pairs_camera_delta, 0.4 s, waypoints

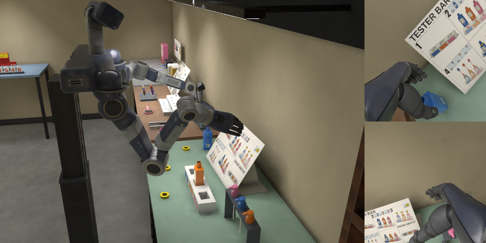R 171 10 1304, 20 28 94, 97 9 -23, 96, tips 15 -12 123, 21 106 124, 4 106 125, -13 107 122, -28 104 102. L 151 7 1960, 0 93 36, -100 -3 7, 71, tips 15 -3 125, 21 -90 125, 4 -89 126, -12 -90 122, -27 -91 109. Base. Camera 1797, -1 -93 -38

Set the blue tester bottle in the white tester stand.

R: position x=+0 y=+0 z=+0 thumb thumb_x=+0 thumb_y=+0 thumb_z=+0 | L: position x=+7 y=-8 z=+45 rotation rx=+1.4 ry=-7.5 rz=-3.3 grip=+1 thumb thumb_x=+0 thumb_y=+1 thumb_z=+0 index index_x=+0 index_y=-1 index_z=+0 middle middle_x=+0 middle_y=+0 middle_z=+0 ring ring_x=+0 ring_y=+0 ring_z=+0 little little_x=+0 little_y=-1 little_z=+0 | base forward=+0 left=+0 turn_left=+0.0
